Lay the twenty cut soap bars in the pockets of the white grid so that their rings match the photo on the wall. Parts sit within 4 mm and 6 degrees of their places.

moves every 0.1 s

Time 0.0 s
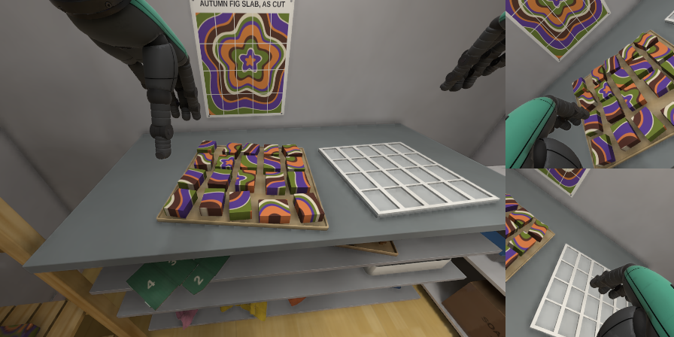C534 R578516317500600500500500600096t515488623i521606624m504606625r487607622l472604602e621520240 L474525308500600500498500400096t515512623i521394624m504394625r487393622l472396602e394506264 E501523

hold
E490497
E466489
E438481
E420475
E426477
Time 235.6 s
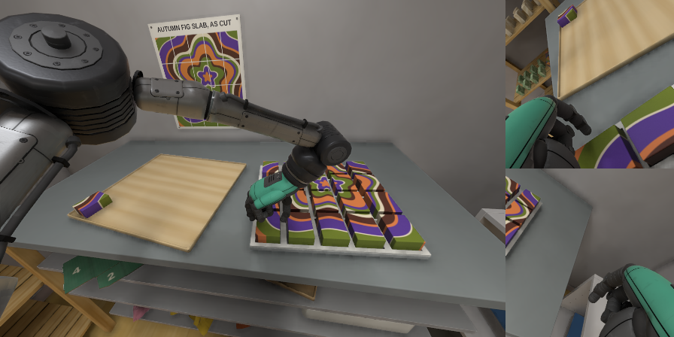C531 R615542282500600500530500595040t515509624i515584625m506544574r491540566l479539560e620537186 L501583327500600500599500489039t515491624i515417625m507456563r490458557l478459552e451506301 E518521

L472479531500502500500m500502507l501502505
L462488541500503500500m500500506r500501506l500500504e474496499
L454494548500504500500m500500505l500500503
L449497550500505500500r500500504
L445500549500505500500r500500502l500500502
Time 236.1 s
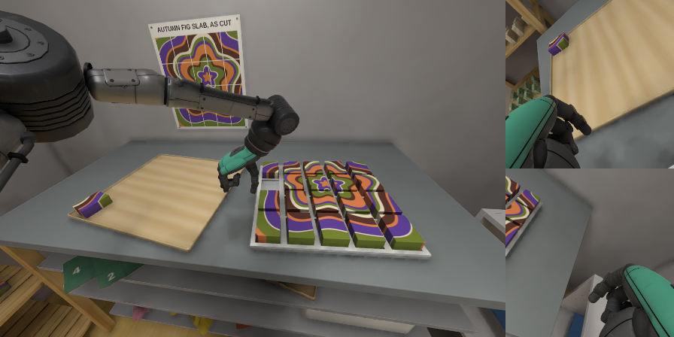C531 R615542282500600500530500595040t515509624i515584625m506544574r491540566l479539560e620537186 L482576348500600499599500483038t515490624i515417625m507457573r490460564l478461557e437505300 E518521

L443501546501505500500r500500502
L439501541501505500500i500499500l501500502
L436500535501506500500e460515497
L433500529501506501500e455520494
L430501521501505501500e451523489
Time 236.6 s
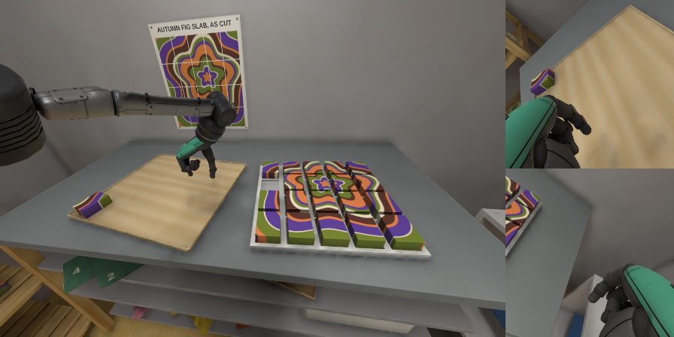C531 R615543282500600500530500595040t515509624i515584625m506544574r491540566l479539560e620537186 L451576368500600499597500474038t515490624i515417625m507457574r490460566l479461559e418512299 E518521

L428501513501505500500e449521482
L427500505501505500500e449521477
L427499498501505500500e450523472
L427500492500505501500e453525468
L428501487500505501500
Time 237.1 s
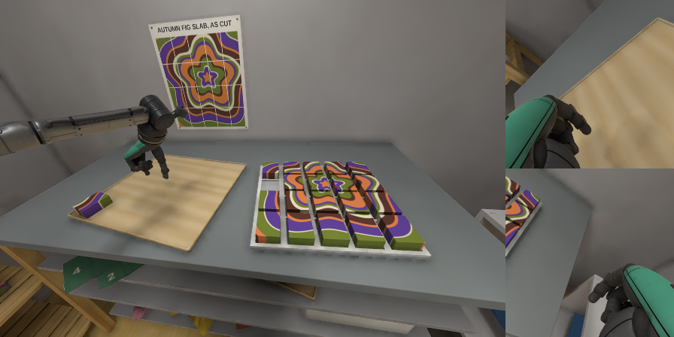C531 R615543282500600500530500595040t515509624i515584625m506544574r491540566l479539560e620537186 L418576370501600500594499466038t515490624i515417625m507457574r490460566l479461559e393524287 E518521

L429500483500505500500
L431501480501504500500
L434504478501504500500
L441507479500503501500
L452510482500503501500
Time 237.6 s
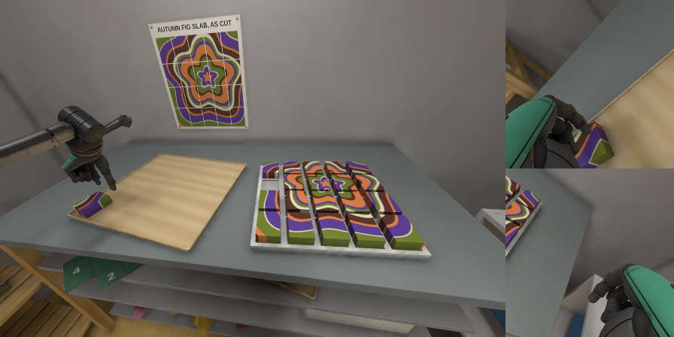C531 R615542282500600500530500595040t515509624i515584625m506544574r491540566l479539560e620537186 L380578360500600500591500458038t515490624i515417625m507457574r490460566l479461559e377538267 E518521

L465512487
L478511492500501500500
L490506496
hold
hold
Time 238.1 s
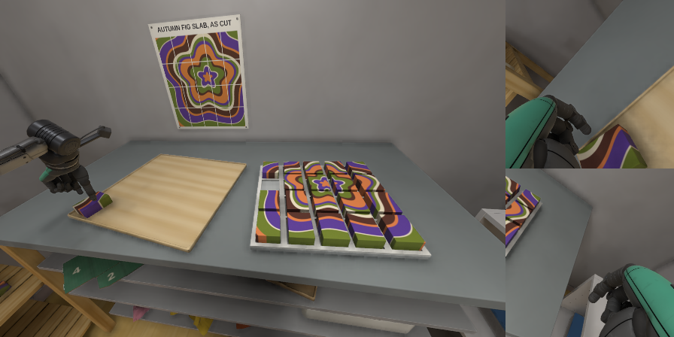C531 R615542282500600500530500595040t515509624i515584625m506544574r491540566l479539560e620537186 L369582356500600500590500456038t515490624i515417625m507457574r490460566l479461559e374543261 E518521

L500506501t500502500i500499500
L500512501500499500500t500504500i500496500
L499515500
L500513500
L500511500
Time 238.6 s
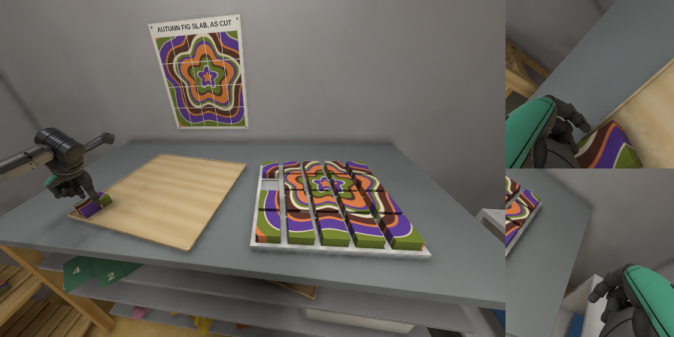C531 R615542282500600500530500595040t515509624i515584625m506544574r491540566l479539560e620537186 L369587356500600500590500457043t515493624i515413625m507457574r490460566l479461559e374543261 E518521

L500507500
L500504500
hold
hold
hold
Lt500494500i500505500
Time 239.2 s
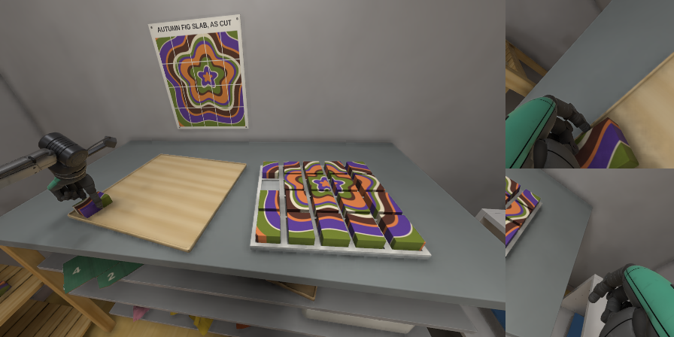C531 R615542282500600500530500595040t515509624i515584625m506544574r491540566l479539560e620537186 L369589357500600500590500457044t515493624i515413625m507457574r490460566l479461559e374543261 E518521

hold
Li500505500
Lt500496500i500505500
Li500505500
Lt501501500i500501500
Lt501495500i501505500r500500499
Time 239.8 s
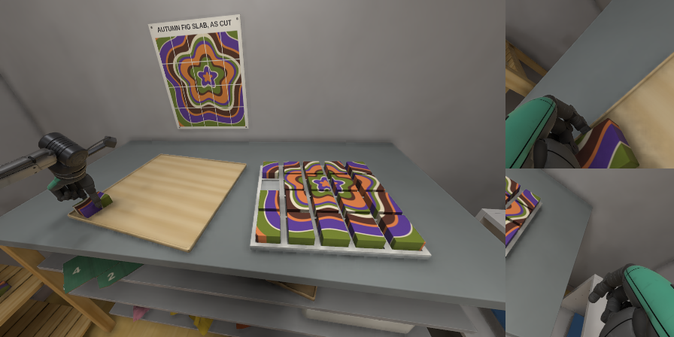C531 R615542282500600500530500595040t515509624i515584625m506544574r491540566l479539560e620537186 L369589357500600500590500457035t515488624i515419625m507457574r490460566l479461559e374543261 E518521

Lt501489499i501510499m500500497r500500497l500500497
Lt500485498i501514498
Lm500500497r500500497
L500495500t500485498i501515498m500500497r500500497l501499498
L500488500t501485498m500500497l501499498
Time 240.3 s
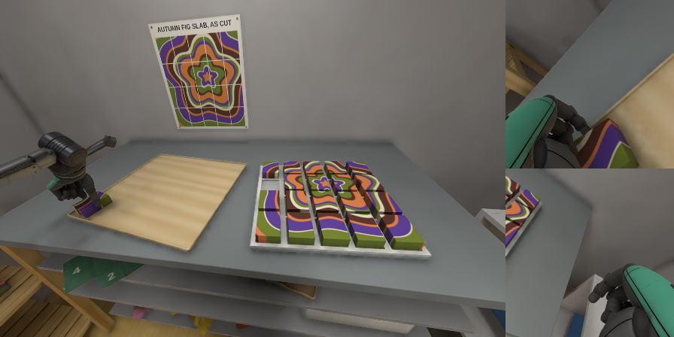C531 R615542282500600500530500595040t515509624i515584625m506544574r491540566l479539560e620537186 L369588357500600500590500457033t514486624i515421625m507457569r490460562l479460556e374543261 E518521

L502478501500501500500m500500497r500500497l501499498
L505470502500503500500m500500497r500500497l500500498
L516468507500508500500
L532473514500516500500m500500497r500499497l500500498
L548481522500524500500
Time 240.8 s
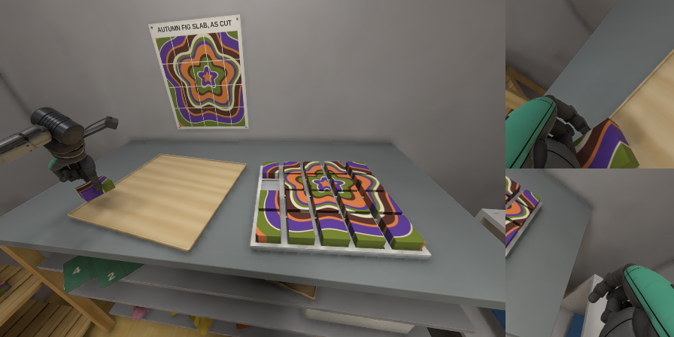C531 R615542282500600500530500595040t515509624i515584625m506544574r491540566l479539560e620537186 L378575361500600500583500444033t515486624i515421625m507457565r490460558l479460553e375540263 E518521

L557489526500530500500
L562494527500533500500m500499498r500499499l500499499
L563498526500534500500
L564499524501534500500e513486519
L564499522501534499500m500499500r499499499e515485520
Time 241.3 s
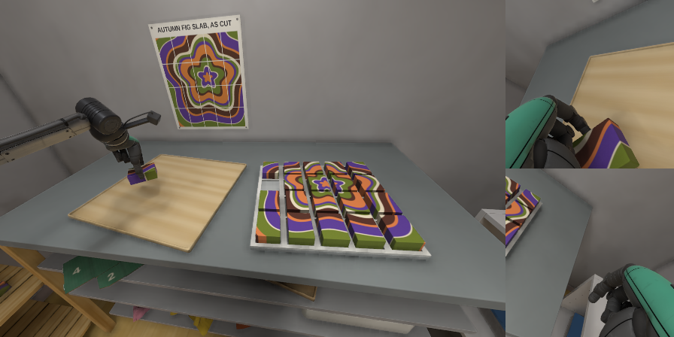C531 R615543282500600500530500595040t515509624i515584625m506544574r491540566l479539560e620537186 L409574374499600500538500408033t515486624i515421625m507456563r490459557l478459552e380534273 E518521

L564499520501535499500e515485520
L564500518500536499500e518487523
L565499515500537499500e520487523
L564499512500537499500
L563499507501537499500
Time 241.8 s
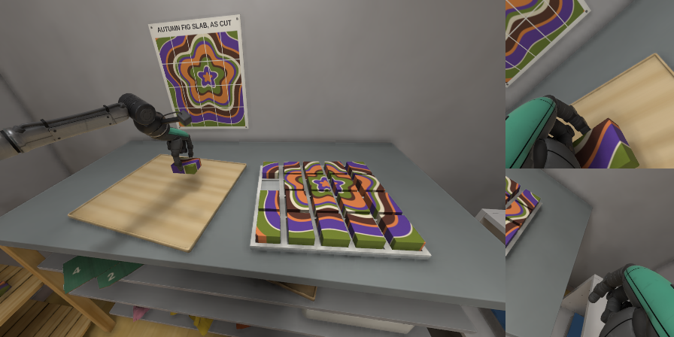C531 R615543282500600500530500595040t515509624i515584625m506544574r491540566l479539560e620537186 L442573381499600499476499403034t515486624i515421625m507455563r490458556l478458551e390527284 E518521

L563499504501538499500
L563499500500538499500
L562499496500538499500
L561499492500539499500e530502521
L560499488500539499500e533504521
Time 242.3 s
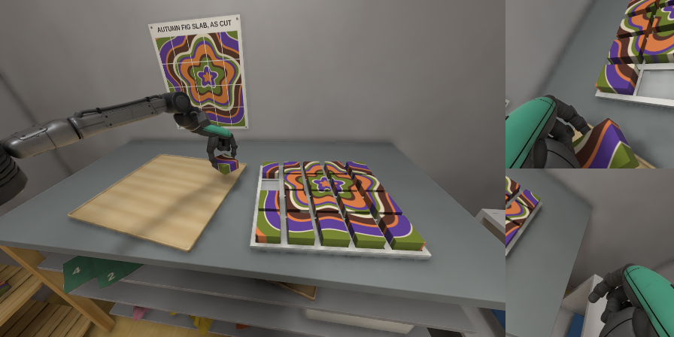C531 R615543282500600500530500595040t515509624i515584625m506544574r491540566l479539560e620537186 L474573380499600500421499439034t515486624i515421625m507455563r490458556l478458551e404527296 E518521

L559499485500539499500e537505521
L558501482500539499500e541508521
L554503482500537499500e542508517
L547506482500532499500e541509515
L537509486500526499500e537508511
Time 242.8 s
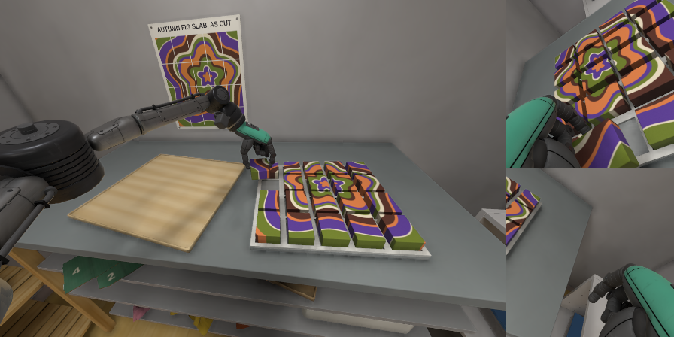C531 R615543282500600500530500595040t515509624i515584625m506544574r491540566l479539560e620537186 L501575371500600500400500497034t515486624i515421625m507455563r490458556l478458551e424530306 E518521

L526512489500519500500
L516511494500511500500
hold
hold
hold
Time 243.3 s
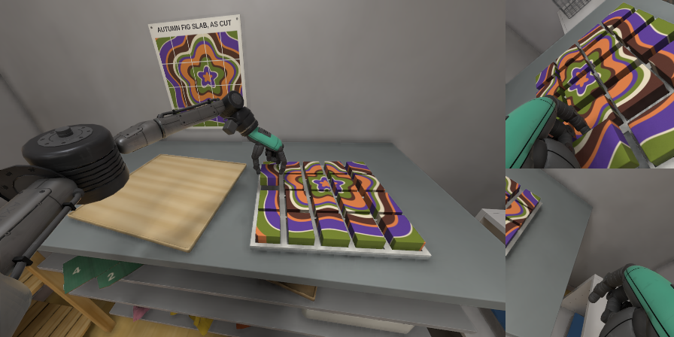C531 R615543282500600500530500595040t515509624i515584625m506544574r491540566l479539560e620537186 L507579369500600500401500511034t515486624i515421625m507455563r490458556l478458551e433533308 E518521

L499499499
hold
hold
L500505500
L500511499
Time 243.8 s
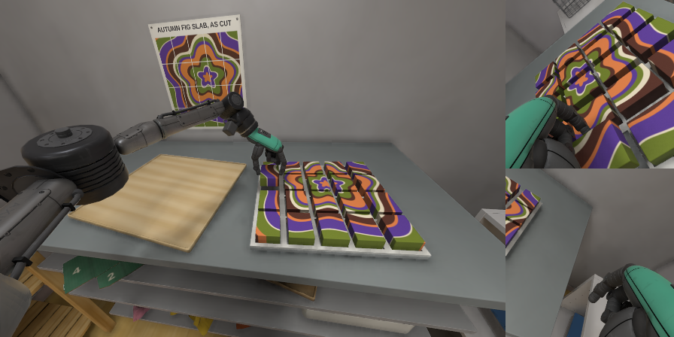C531 R615543282500600500530500595040t515509624i515584625m506544574r491540566l479539560e620537186 L507580369500600500401500511034t515486624i515421625m507455563r490458556l478458551e432533308 E518521

L500516499
L500516500
L500515500
L500512499
L500508499
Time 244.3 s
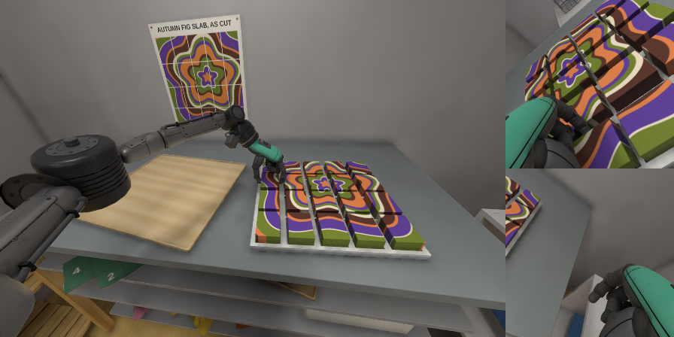C531 R615543282500600500530500595040t515509624i515584625m506544574r491540566l479539560e620537186 L507588369500600500401500511034t515486624i515421625m507455563r490458556l478458551e432537308 E518521

L500505500
L500503500
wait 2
Lt500489499i501511499r500499500
Lt500496500i500504500
Lt500501500i500499500r500501500
Lt500501500i500499500r500501500
Lt500502500i500498500
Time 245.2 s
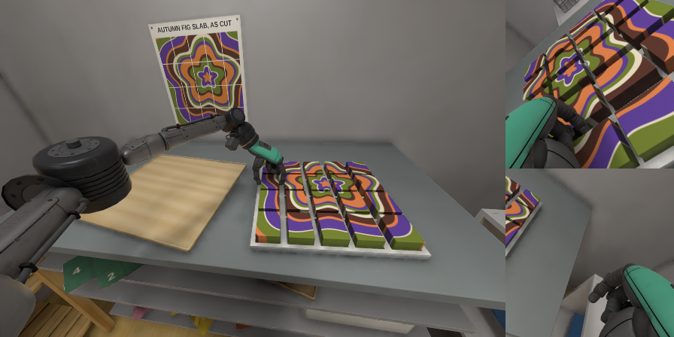C531 R615543282500600500530500595040t515509624i515584625m506544574r491540566l479539560e620537186 L507589369500600500401500511036t515488624i515419625m507455563r490458556l478458551e432537309 E518521

Lt500502500i500498500
hold
hold
L500498500
L500492500
L500485500m500501503r500500502l500501501
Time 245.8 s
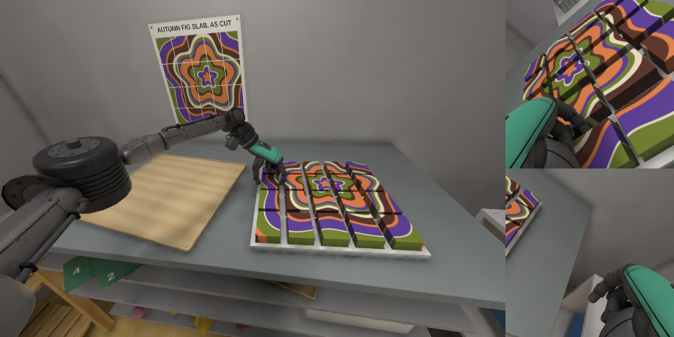C531 R615543282500600500530500595040t515509624i515584625m506544574r491540566l479539560e620537186 L507589369500600500401500511039t514490624i515417625m507455563r490459556l478458551e432537309 E518521

L500479500m500501507l500501504
L500478500m500502507r500501506l500501503
L500485499m500500506r500501504l501502504
L500494500m500500505l501502503
Lr500500502l501501503
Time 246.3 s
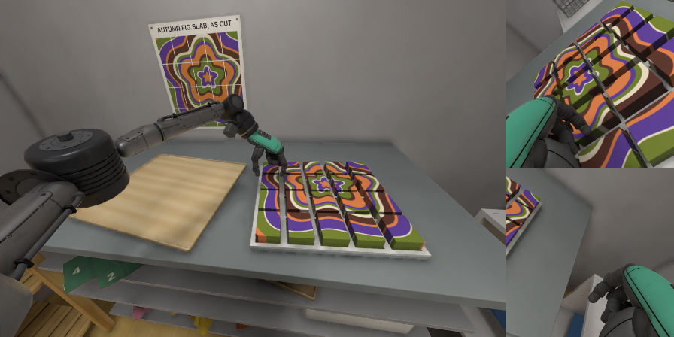C531 R615543282500600500530500595040t515509624i515584625m506544574r491540566l479539560e620537186 L507581369500600500401500511038t515490624i515417625m507456572r490460562l478461556e432534309 E518521

Lr500500502
L500499499t500502500i500497500r500500502l501500502
L500493499t500508500i500492500r500500502l500500502e499494499
L499486498t500513500i500487500r500500502e499489499
L498475495t500512500i500488500
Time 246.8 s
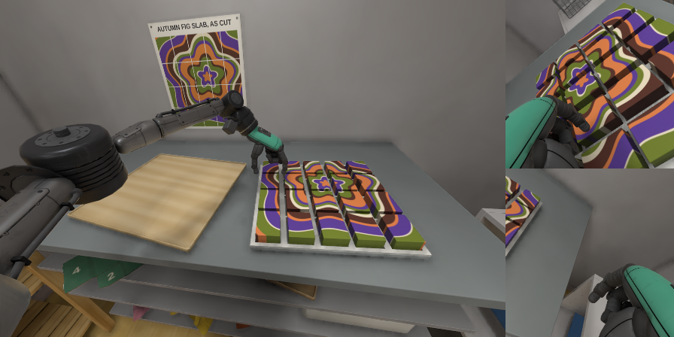C531 R615542282500600500530500595040t515509624i515584625m506544574r491540566l479539560e620537186 L507578368500600500401500511049t514497624i515409625m507456574r490460565l478461559e432532308 E518521

L496466489r500500501
L494462481
L492460475
L491462470
L490466469e474483488
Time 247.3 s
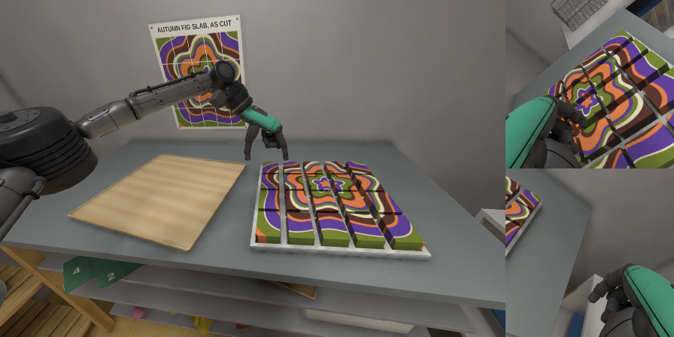C531 R615543282500600500530500595040t515509624i515584625m506544574r491540566l479539560e620537186 L504560359500600500401500511060t514504624i515402625m507456574r490460566l478461560e422525305 E518521

L492474472e478487489
L493481478
L496490488
hold
hold
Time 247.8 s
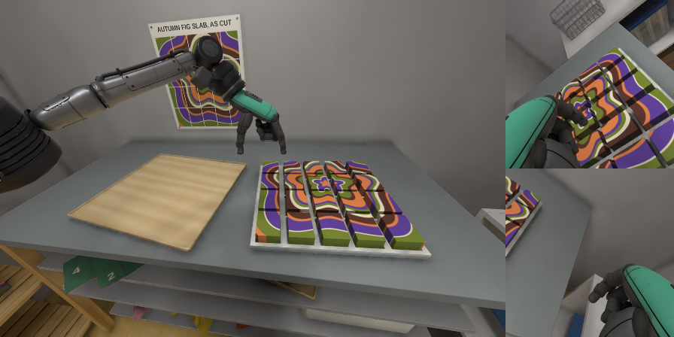C531 R615542282500600500530500595040t515509624i515584625m506544574r491540566l479539560e620537186 L501551350500600500401500510060t514504624i515402625m507456574r490460566l478461560e415521301 E518521

hold
hold
L500500499
hold
hold
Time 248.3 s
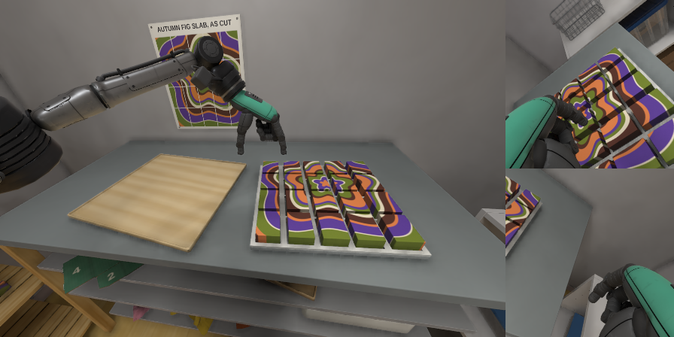C531 R615542282500600500530500595040t515509624i515584625m506544574r491540566l479539560e620537186 L501551349500600500401500511060t514504624i515402625m507456574r490460566l478461560e415521301 E518521

hold
hold
hold
hold
hold
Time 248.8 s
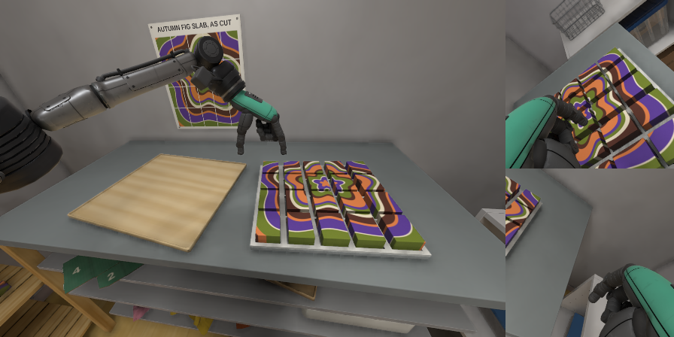C531 R615542282500600500530500595040t515509624i515584625m506544574r491540566l479539560e620537186 L501551349500600500401500511060t514504624i515402625m507456574r490460566l478461560e415521301 E518521

done
